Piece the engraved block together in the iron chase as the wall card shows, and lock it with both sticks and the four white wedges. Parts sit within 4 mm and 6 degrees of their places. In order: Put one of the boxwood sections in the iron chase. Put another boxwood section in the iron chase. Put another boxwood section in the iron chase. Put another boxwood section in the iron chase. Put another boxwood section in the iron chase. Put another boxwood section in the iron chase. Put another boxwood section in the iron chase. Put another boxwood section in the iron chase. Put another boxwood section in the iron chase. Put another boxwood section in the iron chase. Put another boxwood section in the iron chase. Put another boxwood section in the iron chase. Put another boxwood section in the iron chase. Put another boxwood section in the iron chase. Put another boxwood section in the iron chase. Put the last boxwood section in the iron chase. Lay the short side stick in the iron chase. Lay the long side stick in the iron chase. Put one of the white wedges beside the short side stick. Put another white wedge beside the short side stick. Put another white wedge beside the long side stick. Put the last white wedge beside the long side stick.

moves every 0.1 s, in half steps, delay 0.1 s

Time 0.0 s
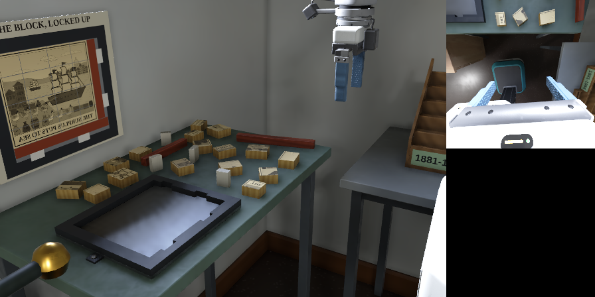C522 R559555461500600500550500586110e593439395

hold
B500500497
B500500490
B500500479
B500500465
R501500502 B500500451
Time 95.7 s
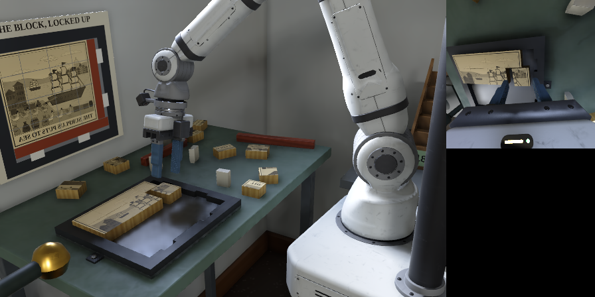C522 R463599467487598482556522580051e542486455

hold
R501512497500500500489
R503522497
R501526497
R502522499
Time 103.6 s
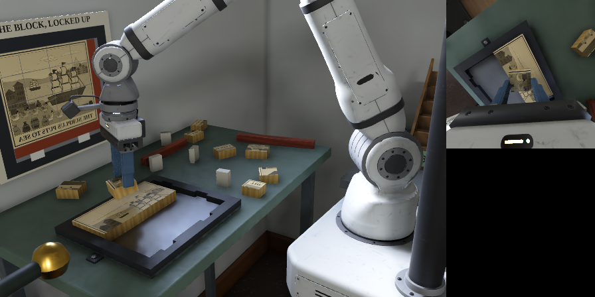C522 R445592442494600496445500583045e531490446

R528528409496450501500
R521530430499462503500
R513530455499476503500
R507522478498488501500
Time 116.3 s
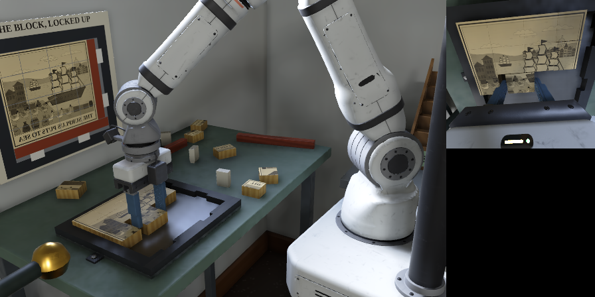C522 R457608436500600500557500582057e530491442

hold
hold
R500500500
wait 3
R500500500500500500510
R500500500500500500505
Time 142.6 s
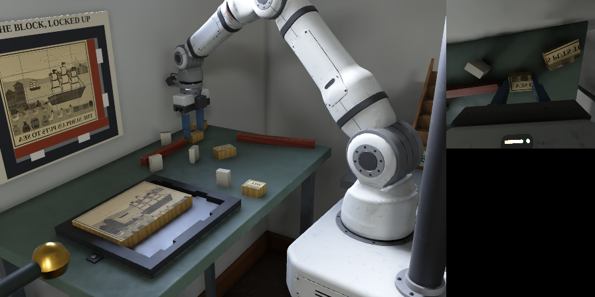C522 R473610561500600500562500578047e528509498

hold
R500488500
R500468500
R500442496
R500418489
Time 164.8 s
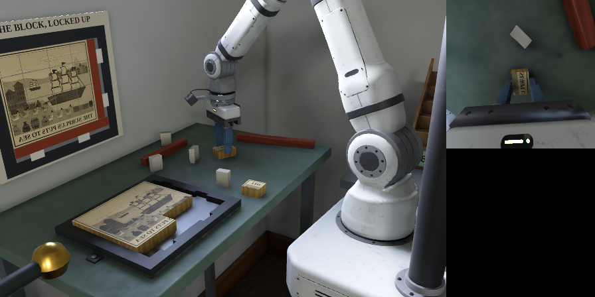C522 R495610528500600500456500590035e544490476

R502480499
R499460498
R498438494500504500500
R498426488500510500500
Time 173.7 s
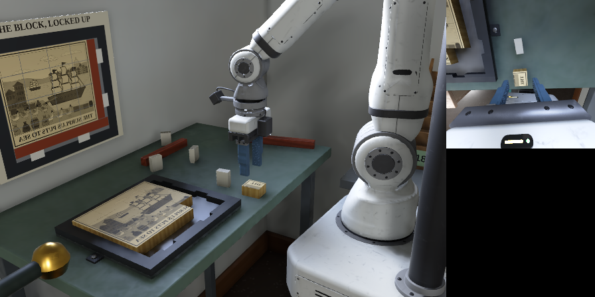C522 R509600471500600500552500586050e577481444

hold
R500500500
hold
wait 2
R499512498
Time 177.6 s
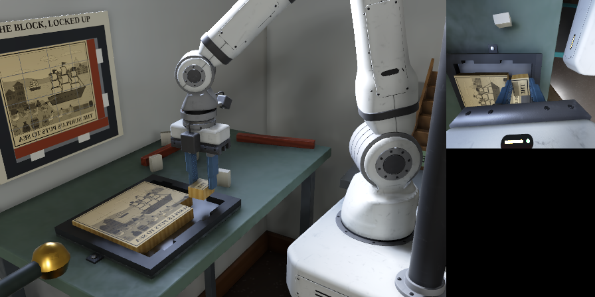C522 R483599450500600500585500447035e557482446

R497510497
R500506500
hold
hold
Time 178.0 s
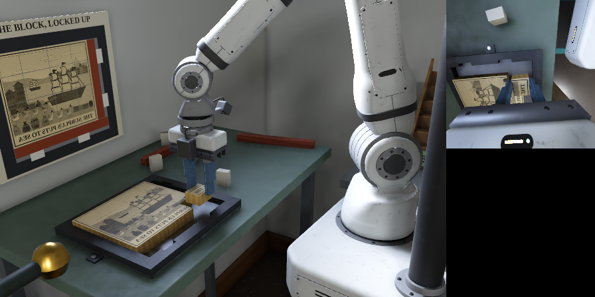C522 R482601449500600500582500443035e555483446

R500500500
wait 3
R500510500
R500520500
R500528500
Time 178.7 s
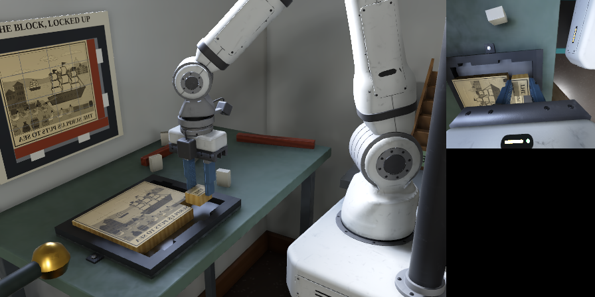C522 R482602449500600500582500443035e554483446

R499528498
R497522497
R497514497
R499508496
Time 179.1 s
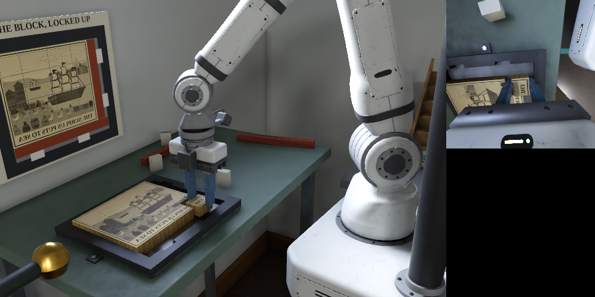C522 R482607449500600500582500443035e549484446

R499504496
hold
hold
R500500500
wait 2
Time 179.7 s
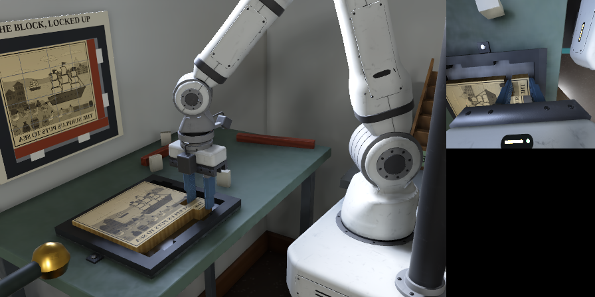C522 R482608448500600500582500443035e549484446

hold
R500500500500500500510
R500500500500500500506
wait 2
R499498498504500505500
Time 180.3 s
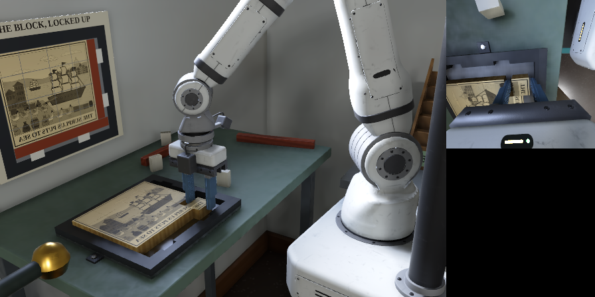C522 R482608448500600500582500443041e549484446

R497496497510500515500
R494494496515500522500
R493494498517500523500
R491494499513500519500
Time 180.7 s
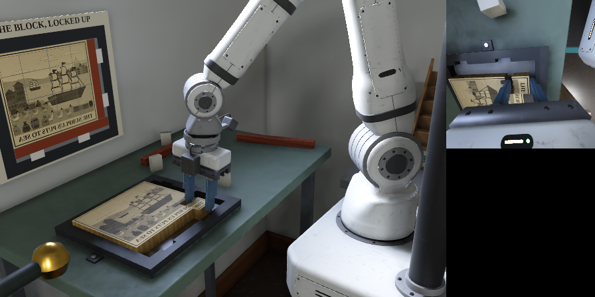C522 R481607448488599508581514443041e553483445

R489496504506500511500
R485498510
R485500510
R489500506
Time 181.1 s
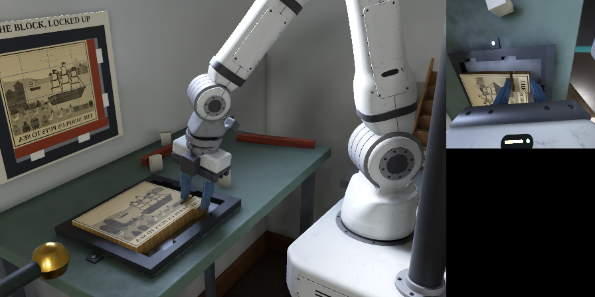C522 R478607449482598512580522444041e555483444

R495500504
R497500503
hold
hold
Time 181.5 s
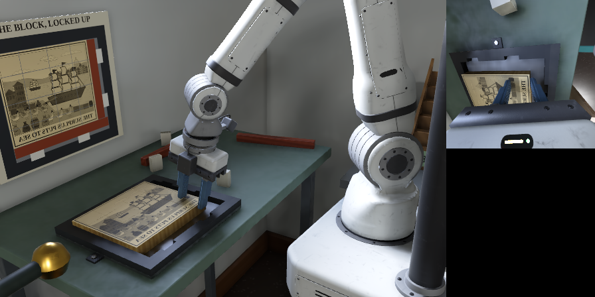C522 R477607449482598512580522444042e553483445

R502498499
R504494499
R503480501
R500466506
R492448524499500498500
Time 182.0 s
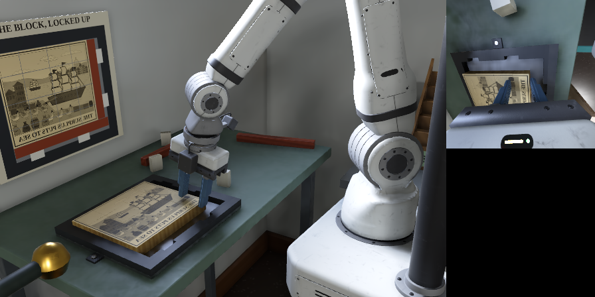C522 R477605449482598512580522444041e555483445

R485438546499500496500
R476444577496500495500
R468460602495500493500
R461480619495500491500
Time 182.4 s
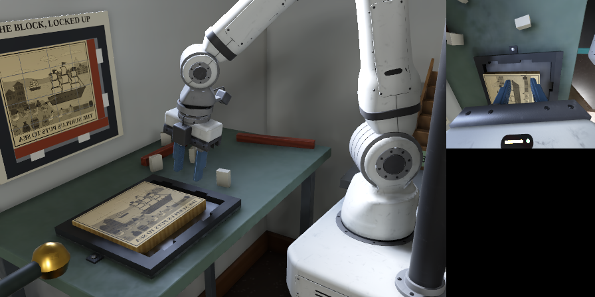C522 R475593459484598511581519444041e560482447

R458492629495500491500
R459498631495500491500
R459502631497500491500
R457502631497500491500
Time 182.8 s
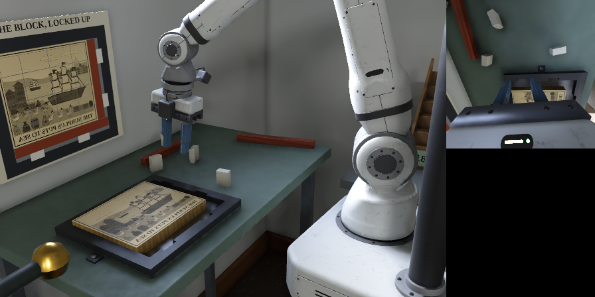C522 R466590486490599506582511443041e548485455

R457502631497500493500
R460504628495500493500
R463504618495500493500
R470504597498500494500
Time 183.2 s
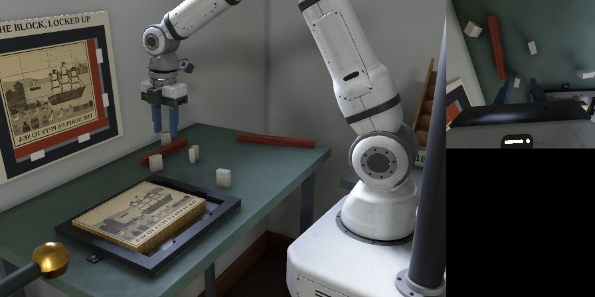C522 R458591514496600502582504443041e533493469

R478504568500500496500
R488502536
R493502515500500500500
R498502505
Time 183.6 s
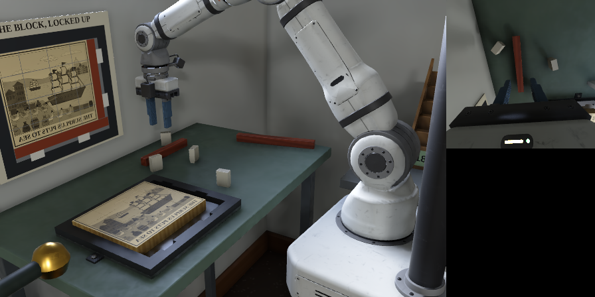C522 R453592530500600500582500443041e525500479

hold
R502502499
hold
R499500498
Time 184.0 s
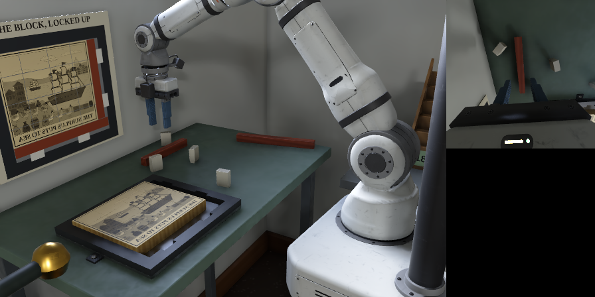C522 R453592530500600500582500443041e525501480

hold
hold
hold
R500516500500500500493
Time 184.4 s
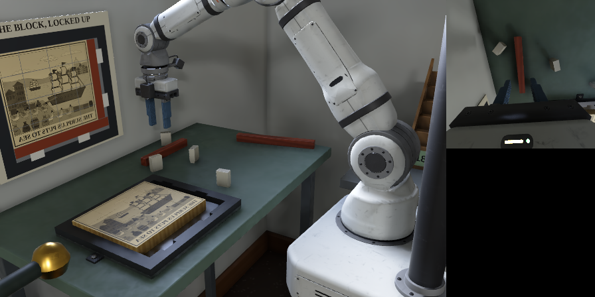C522 R452592530500600500582500443041e524501480

R499534498
R499546498
R497546499500502500500
R499546498
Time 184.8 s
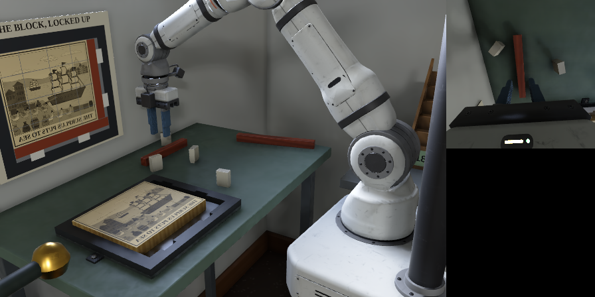C522 R452599530500600500582500443034e523502481

R499544498
R499536498
R500526500
R500514500
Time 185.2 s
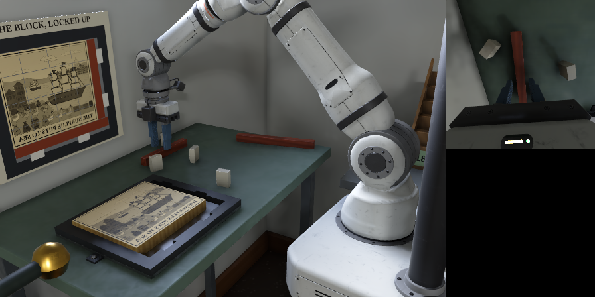C522 R452608530500600500582500442034e520505482

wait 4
R500500500500500500475
hold
hold
hold
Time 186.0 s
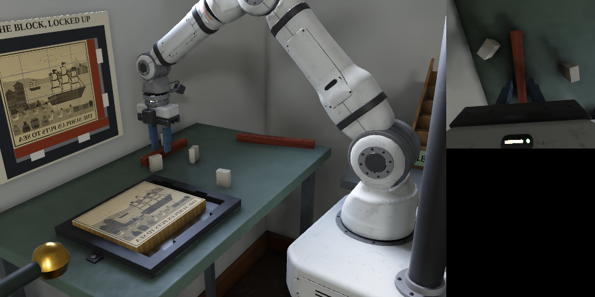C522 R452609530500600500582500442034e519506483

hold
hold
R500490500
R500472500
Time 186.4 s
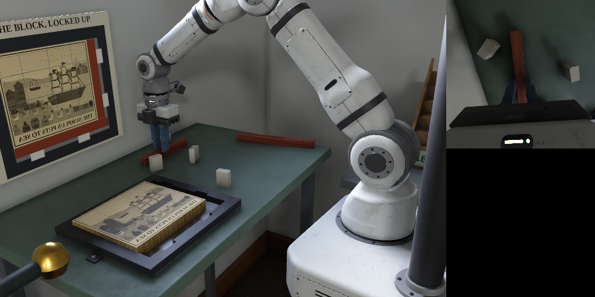C522 R452609530500600500582500442019e519506483

R501450497500498500500
R505432490500494500500
R509430473498482501500
R515442449495464504500
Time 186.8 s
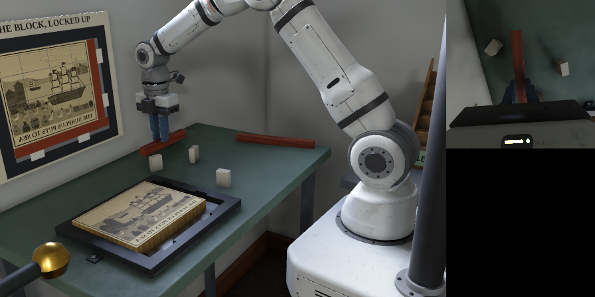C522 R452600529500600500583500444019e523502480

R523464423493446505500
R530484403494432507500
R535496389493424509500
R536500386494420513500
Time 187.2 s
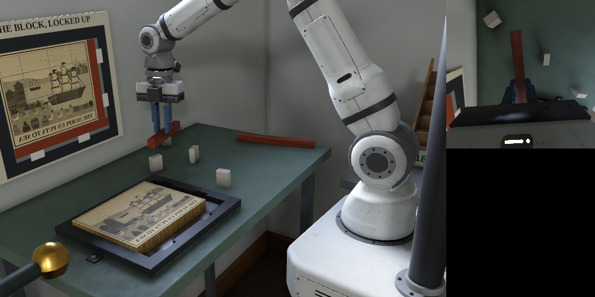C522 R457592514497600496598502478019e531494471

R536502384495418515500
R536504384495418515500
R535508387497420514500
R534516391497424516500
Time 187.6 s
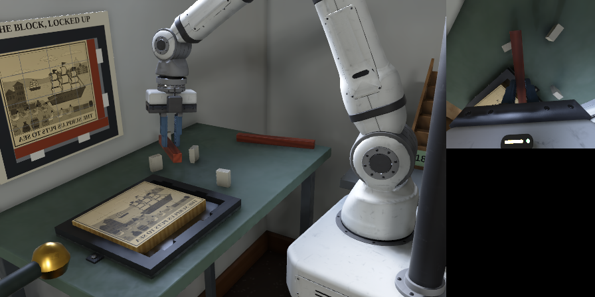C522 R464592489491599489592512537019e543487460

R531524405497434516500
R524528427498448511500
R513526455498466507500
R504520477500484504500
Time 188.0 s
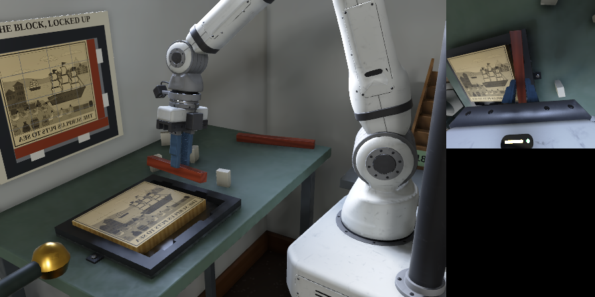C522 R471597469488598483562521576019e549484454

R504512492
R501506497
hold
hold
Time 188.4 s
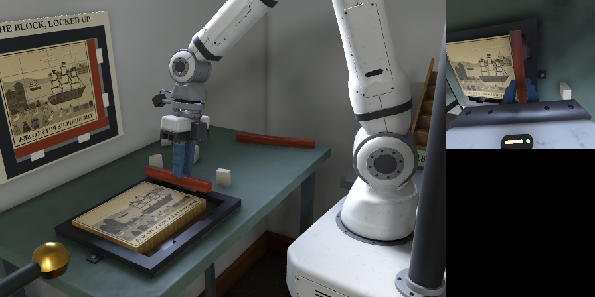C522 R471600465487597482556522580019e549484453

hold
hold
R506508498500498500500
R509516495
R507522495
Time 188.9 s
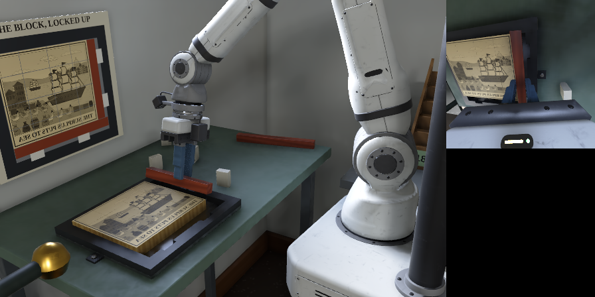C522 R472601465487597482555522580019e549484453

R502522499
R501520502
R499516503
R496512501
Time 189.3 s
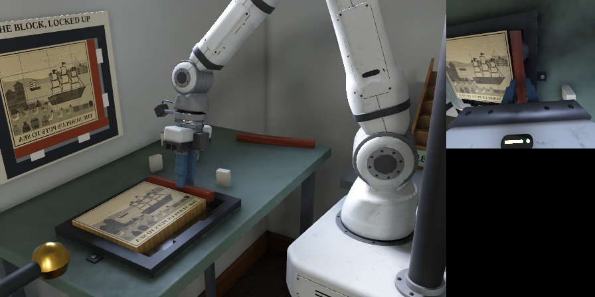C522 R473606465487597482555522580019e546485454

R496508501
R496504501
hold
R498500501
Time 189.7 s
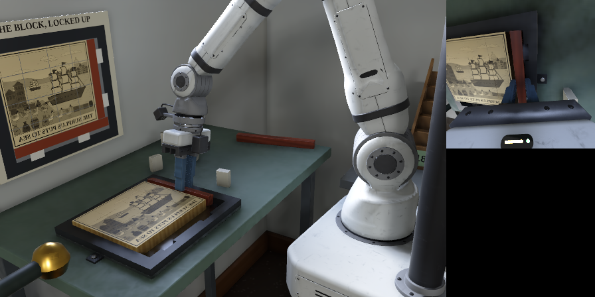C522 R472607465487597482555522580019e544486455

hold
hold
R500500500500500500510
R500500500500500500506
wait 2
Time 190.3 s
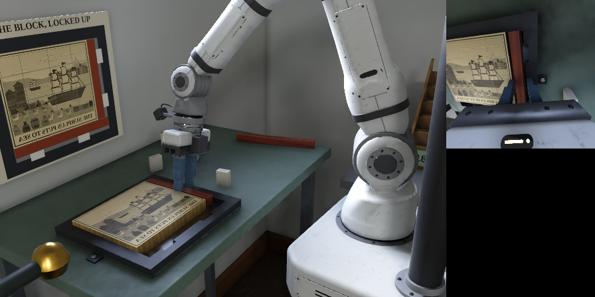C522 R472607465487597482555522580029e544486455

hold
hold
R500498500495500504500
R497496499486500509500
R497496497486500509500
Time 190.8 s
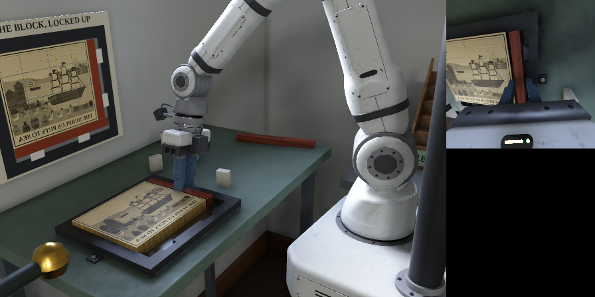C522 R472607465486597480555524580025e544486455

R495498491
R493498488
R495498491
R496500495
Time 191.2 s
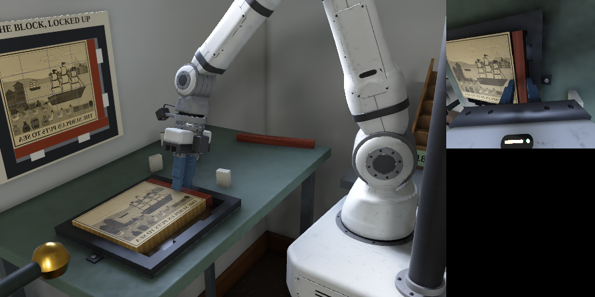C522 R471607464482595475554531578025e544486456

R497500497
hold
hold
R500498500498500501508
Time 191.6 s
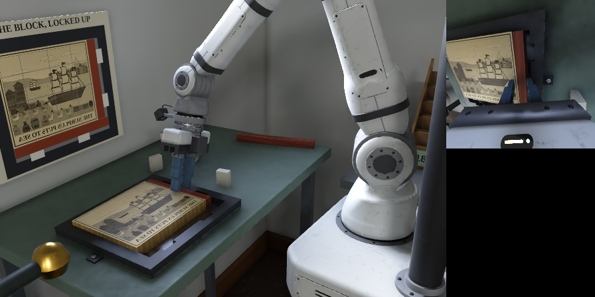C522 R470607463482595475554531578026e544486456

R501492502
R503480503
R507466506
R516450520504498499500
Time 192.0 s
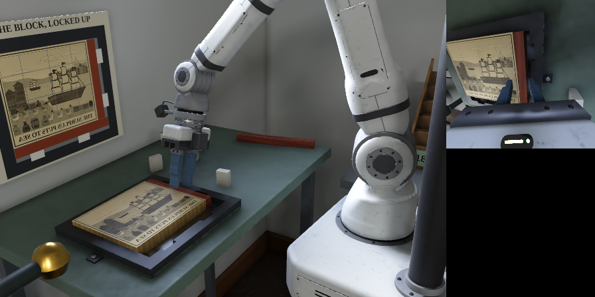C522 R471604464482595474554531578034e546485455

R530440534
R551446556506496498500
R568460575509494497500
R579478586511492494500
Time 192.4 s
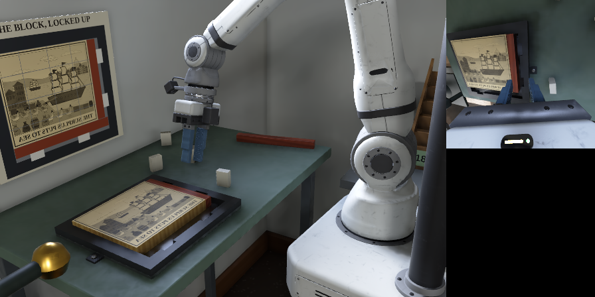C522 R479592473484596477553528580034e556483453

R584492593511492494500
R584500594511492494500
R584502594511492494500
R584502594511492494500
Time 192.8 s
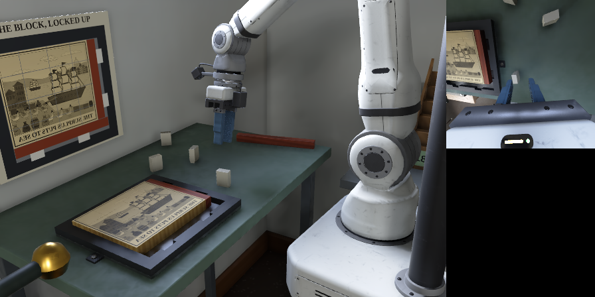C522 R497590493488598483549520585034e564482453

R585502596511492494500
R587502596511492494500
R586502594511492494500
R584500594512492491500
